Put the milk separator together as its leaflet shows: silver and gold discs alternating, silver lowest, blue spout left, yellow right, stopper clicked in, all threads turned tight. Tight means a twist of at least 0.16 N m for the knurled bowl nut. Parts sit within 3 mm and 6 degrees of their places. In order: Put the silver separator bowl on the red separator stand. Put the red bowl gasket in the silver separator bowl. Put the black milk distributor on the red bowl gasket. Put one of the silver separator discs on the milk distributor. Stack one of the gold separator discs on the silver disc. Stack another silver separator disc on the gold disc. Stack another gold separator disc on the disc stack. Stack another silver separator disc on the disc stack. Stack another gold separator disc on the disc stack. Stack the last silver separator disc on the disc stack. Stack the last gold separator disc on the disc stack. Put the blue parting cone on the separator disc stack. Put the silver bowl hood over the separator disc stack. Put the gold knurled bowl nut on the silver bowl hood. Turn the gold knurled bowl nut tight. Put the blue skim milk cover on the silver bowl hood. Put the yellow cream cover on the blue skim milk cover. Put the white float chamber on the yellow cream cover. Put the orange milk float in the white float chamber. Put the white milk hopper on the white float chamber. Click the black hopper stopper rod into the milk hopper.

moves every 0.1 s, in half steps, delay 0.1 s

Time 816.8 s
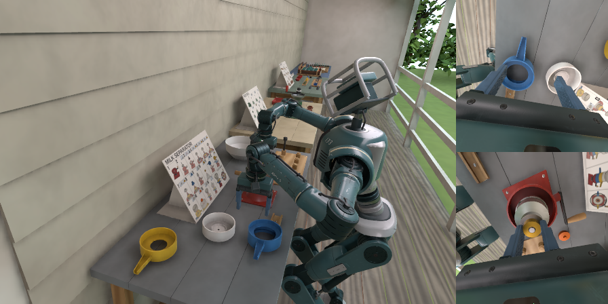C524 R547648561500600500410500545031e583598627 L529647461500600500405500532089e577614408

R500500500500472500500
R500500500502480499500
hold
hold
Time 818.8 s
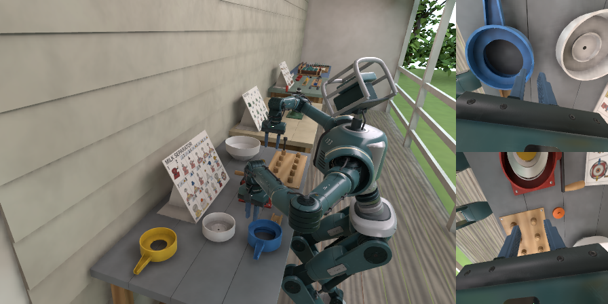C524 R563640591500600500405500532044e607599651 L532675489500600500417500556022e559618419

R550512589
R548512590
R548512590499500498500
R550512589
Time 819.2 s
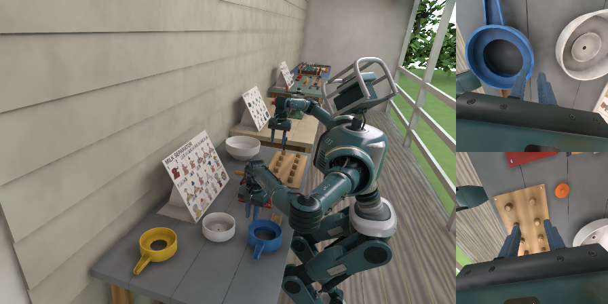C524 R574642611500600499405500532044e628605661 L532675489500600500417500556022e560618419

R550512589
R550512589
R548512590
R548512590
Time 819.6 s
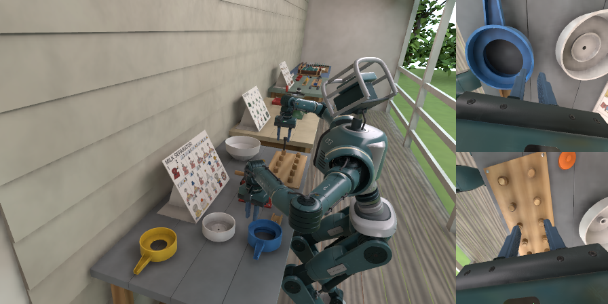C524 R585645631500600499405500532044e650611664 L532675489500600500417500556022e560618419

R547512586
R543510581
R536508567
R520506536
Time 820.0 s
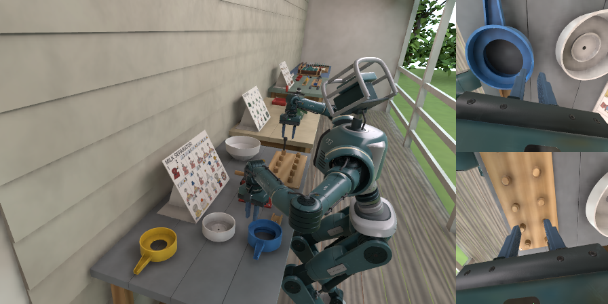C524 R595647650500600499405500532044e665614662 L532675489500600500417500556022e560618419

hold
hold
hold
L500522500
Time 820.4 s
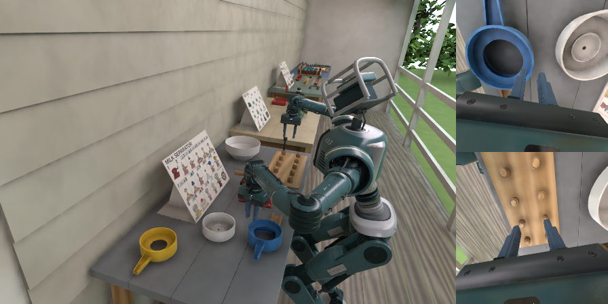C524 R595648650500600500405500532044e666614662 L532675489500600500417500556022e560618419

L500544500
L500542500
L500530500
L500516500
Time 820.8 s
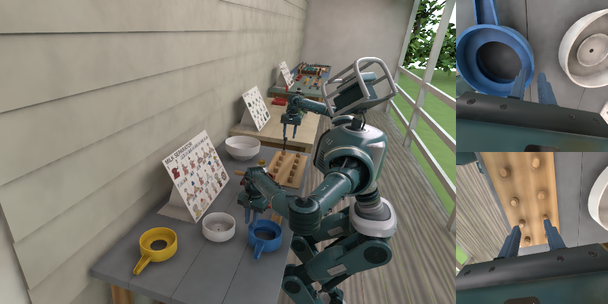C524 R595648650500600500405500532044e666614662 L532684489500600500417501556022e559620420

hold
hold
L500498500500500500478
hold
L500500500
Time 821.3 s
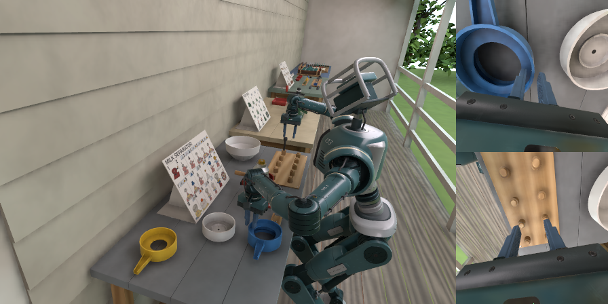C524 R595648650500600500405500532044e666614662 L532684489500600500417500556012e559621420

hold
hold
hold
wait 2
L500472503e499484498
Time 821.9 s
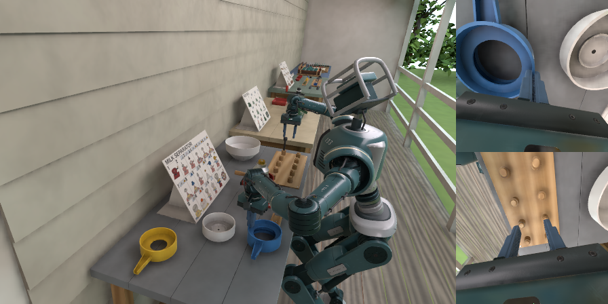C524 R595648650500600500405500532044e666614662 L532684489500600500417500556002e559621420

L501440507
L501422523500500500500
L501420544
L501424562
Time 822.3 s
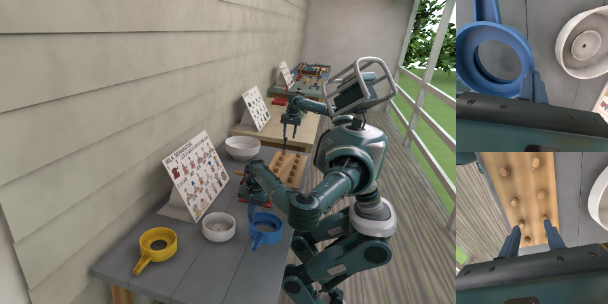C524 R595648650500600500405500532044e666614662 L532669494500600500417500556002e556616423

L501432575
L502438580
L502438580
L502438580e457462573
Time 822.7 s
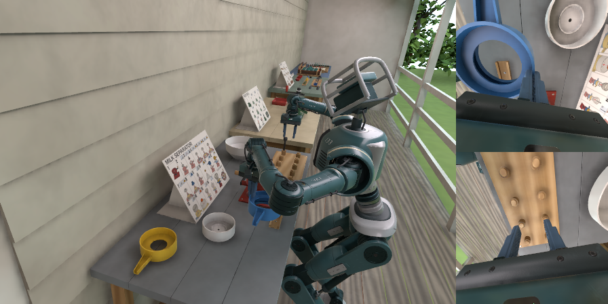C524 R595648650500600500405500532044e666614662 L532656509500600500417500556002e544611438

L502438580
L502438580
L502440580
L503446584
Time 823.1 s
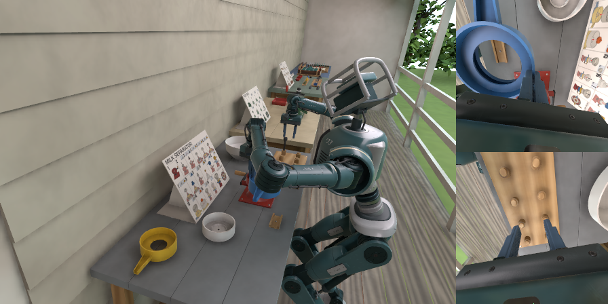C524 R595647650500600500405500532044e666614662 L533642526500600500417500556002e537603456

L503452590e489454586
L503460592e498448584
L501468594e502460588
L501480597e504476591
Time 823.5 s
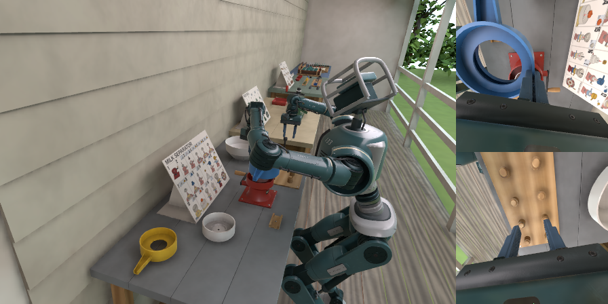C524 R595647650500600500405500532044e666614662 L533632546500600500417500556002e535593476

L502490598503498500500
L503498590
L501504575
L500504543
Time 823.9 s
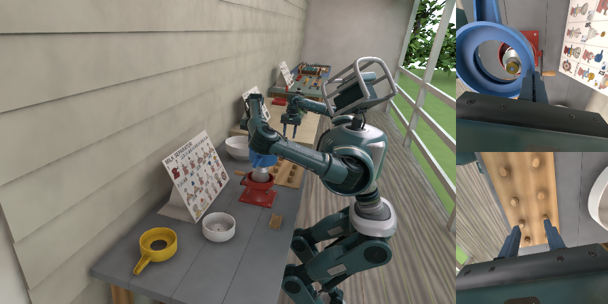C524 R595648650500600500405500532044e666614662 L534631566500600501416500555002e537592494

L500502513
hold
L499500498
L499502498499500498500
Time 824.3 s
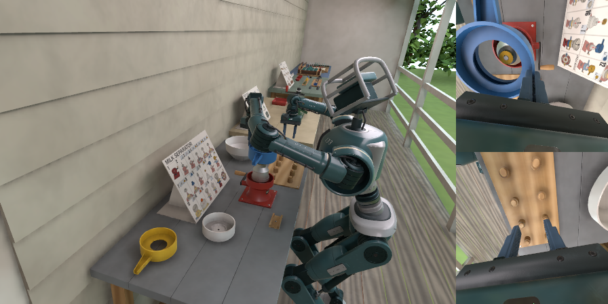C524 R595648650500600500405500532044e666614662 L534631570500600501417499555002e538592496

L497508500496494498500
L497518500495490497500
L498542501495494497500
L499562498e492528499
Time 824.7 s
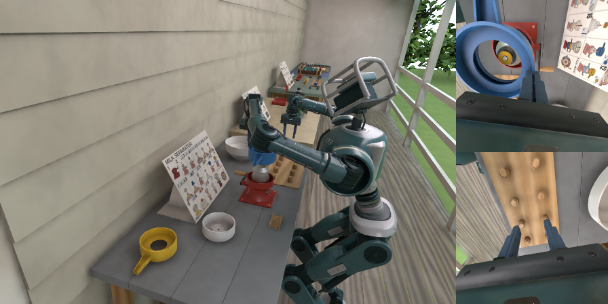C524 R595648650500600500405500532044e666614662 L533634570501600499414502551002e537594497

L500570500e492526494
L500570500
L500564500
L500556500
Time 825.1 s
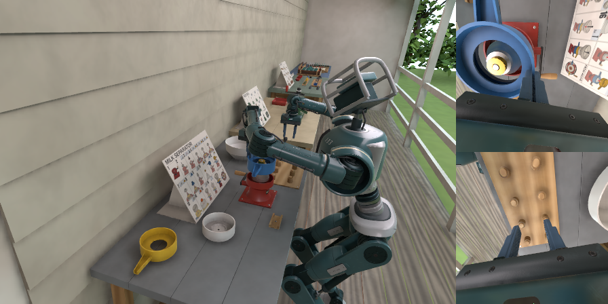C524 R595648650500600500405500532044e666614662 L533651570502600498414502551002e535601496

L502542499
L500526500
L500512500
hold
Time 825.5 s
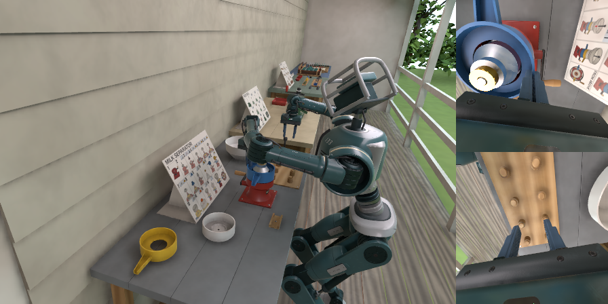C524 R595647650500600500405500532044e666614662 L533658570502600498414503551002e535605496

hold
L500500500
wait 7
L500500500500500500515
hold
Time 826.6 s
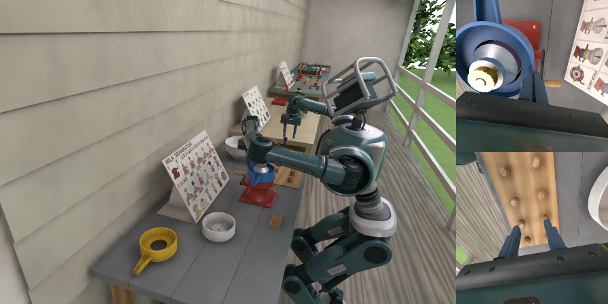C524 R595648650500600500405500532044e666614662 L533658570502600498414502551002e535605496

hold
hold
L500494500
L500468500
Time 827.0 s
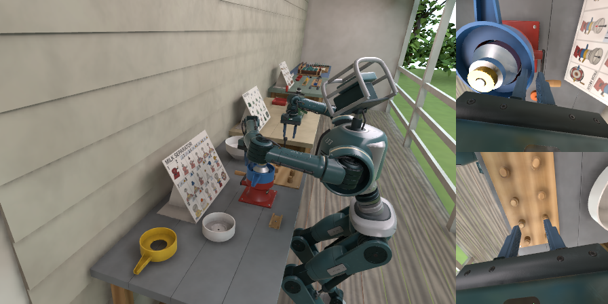C524 R595648650500600500405500532044e666614662 L533657570502600498414503551017e535604496

L500448497500500500507
L495452488498500501500
L482470473495502504500
L464492446494506505500
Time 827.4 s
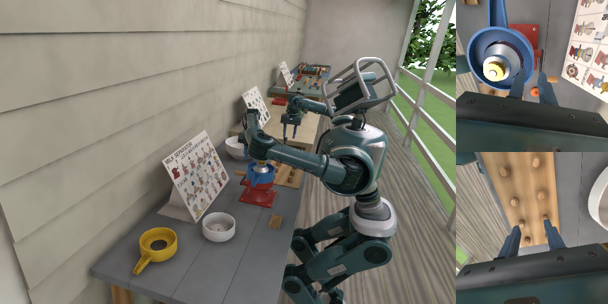C524 R595648650500600500405500532044e666614662 L531648567500600497414502552024e535600494

L449510422492506507500e491498437
L443520412491506508500e493500427
L442522410491508508500
L443522409491508508500
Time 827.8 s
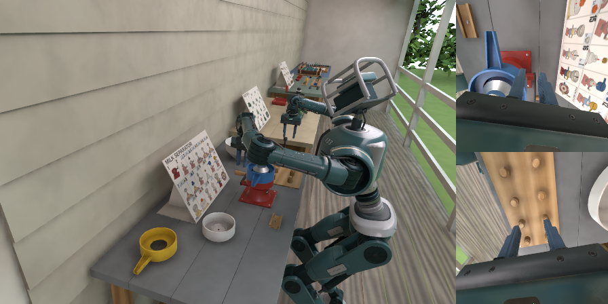C524 R595648650500600500405500532044e666614662 L520651549495599491417501556024e533601480

L442522408491506508500
L442522410492506507500
L442524410492506507500e508508435
L442524410491506508500e510504441
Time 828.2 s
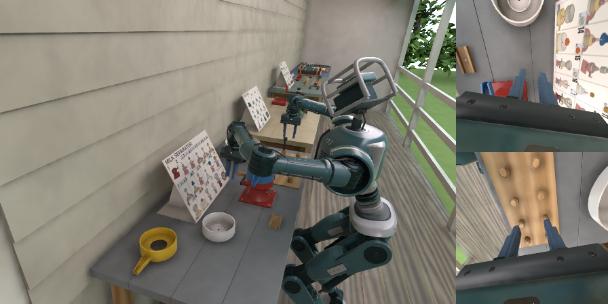C524 R595647650500600500405500532044e666614662 L507657528489598485420500560024e534603465

L442520410491506508500e513506441
L443522409491506508500e513512447
L443524409492506509500e515510447
L442522410492508509500
